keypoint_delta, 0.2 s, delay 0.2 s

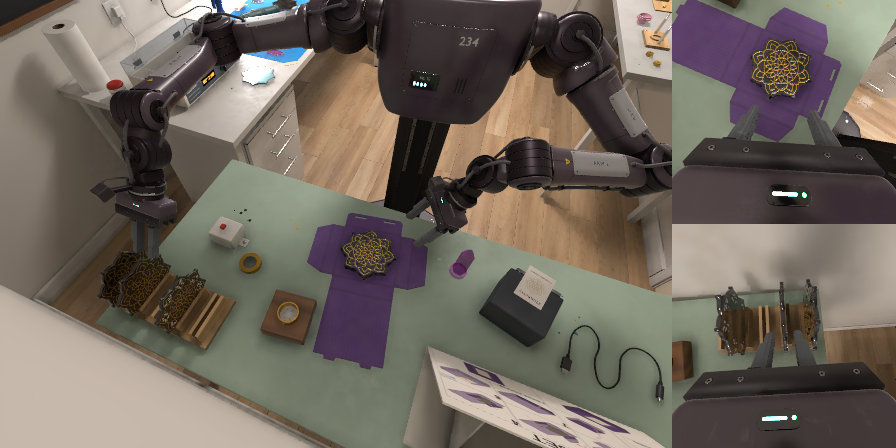R -408 606 358, -22 81 -54, -93 0 38, 28. L 188 663 447, -54 84 -5, -10 0 100, 70. Base. Camera 757, -1 82 57, 100 1 0

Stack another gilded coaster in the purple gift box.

R493532486499499499499499499 L500500500 B500500500
